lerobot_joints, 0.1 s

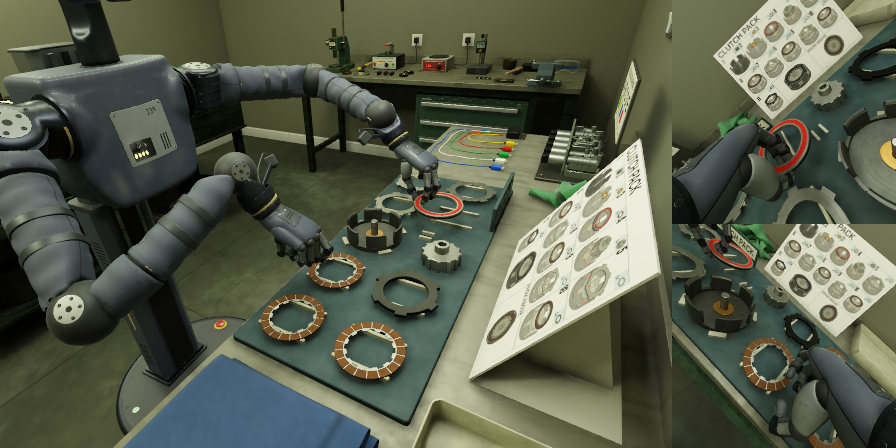R joints 48 21 -56 114 30 -95 56, 497 -14 59, -8 8 -99, 98 19 -6, 19, tips 17 23 106, 17 70 107, 7 43 74, -10 41 66, -21 39 59. L joints 79 60 -89 93 63 -43 31, 638 310 72, 12 -3 -99, -97 21 -12, 11, tips 15 -34 123, 24 -59 126, 7 -60 125, -10 -42 56, -22 -42 51. Torso joints 649. Base. Camera 856 -522 513, -41 75 -52, 89 45 -6
{"right_j1.pos": 48.4, "right_j2.pos": 21.1, "right_j3.pos": -56.2, "right_j4.pos": 113.6, "right_j5.pos": 30.4, "right_j6.pos": -94.8, "right_j7.pos": 56.3, "right_grip.pos": 20, "right_thumb_x.pos": 16.5, "right_thumb_y.pos": 23.1, "right_thumb_z.pos": 106.0, "right_index_x.pos": 17.0, "right_index_y.pos": 70.5, "right_index_z.pos": 107.2, "right_middle_x.pos": 6.6, "right_middle_y.pos": 43.5, "right_middle_z.pos": 74.1, "right_ring_x.pos": -10.1, "right_ring_y.pos": 40.7, "right_ring_z.pos": 66.3, "right_little_x.pos": -21.3, "right_little_y.pos": 39.2, "right_little_z.pos": 59.5, "left_j1.pos": 79.5, "left_j2.pos": 60.2, "left_j3.pos": -88.7, "left_j4.pos": 92.8, "left_j5.pos": 63.1, "left_j6.pos": -42.5, "left_j7.pos": 31.4, "left_grip.pos": 12, "left_thumb_x.pos": 15.1, "left_thumb_y.pos": -33.7, "left_thumb_z.pos": 123.5, "left_index_x.pos": 24.1, "left_index_y.pos": -59.4, "left_index_z.pos": 125.6, "left_middle_x.pos": 7.3, "left_middle_y.pos": -60.5, "left_middle_z.pos": 125.1, "left_ring_x.pos": -9.7, "left_ring_y.pos": -41.7, "left_ring_z.pos": 56.4, "left_little_x.pos": -21.8, "left_little_y.pos": -41.5, "left_little_z.pos": 51.1, "t1.pos": 648.8, "forward.pos": 0.0, "left.pos": 0.0, "turn_left.pos": 0.0}

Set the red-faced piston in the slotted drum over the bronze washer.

{"right_j1.pos": 48.4, "right_j2.pos": 21.1, "right_j3.pos": -56.2, "right_j4.pos": 113.6, "right_j5.pos": 30.3, "right_j6.pos": -94.8, "right_j7.pos": 56.3, "right_grip.pos": 20, "right_thumb_x.pos": 16.5, "right_thumb_y.pos": 23.4, "right_thumb_z.pos": 105.7, "right_index_x.pos": 17.0, "right_index_y.pos": 70.7, "right_index_z.pos": 107.2, "right_middle_x.pos": 6.6, "right_middle_y.pos": 43.5, "right_middle_z.pos": 74.0, "right_ring_x.pos": -10.2, "right_ring_y.pos": 40.9, "right_ring_z.pos": 66.3, "right_little_x.pos": -20.7, "right_little_y.pos": 38.8, "right_little_z.pos": 60.1, "left_j1.pos": 80.4, "left_j2.pos": 63.1, "left_j3.pos": -88.0, "left_j4.pos": 101.7, "left_j5.pos": 67.1, "left_j6.pos": -44.7, "left_j7.pos": 26.9, "left_grip.pos": 0, "left_thumb_x.pos": 18.1, "left_thumb_y.pos": -55.6, "left_thumb_z.pos": 115.7, "left_index_x.pos": 21.6, "left_index_y.pos": -45.9, "left_index_z.pos": 120.6, "left_middle_x.pos": 5.9, "left_middle_y.pos": -48.7, "left_middle_z.pos": 119.3, "left_ring_x.pos": -10.7, "left_ring_y.pos": -42.6, "left_ring_z.pos": 55.5, "left_little_x.pos": -21.5, "left_little_y.pos": -41.5, "left_little_z.pos": 50.9, "t1.pos": 648.8, "forward.pos": -0.1, "left.pos": 0.0, "turn_left.pos": 0.0}
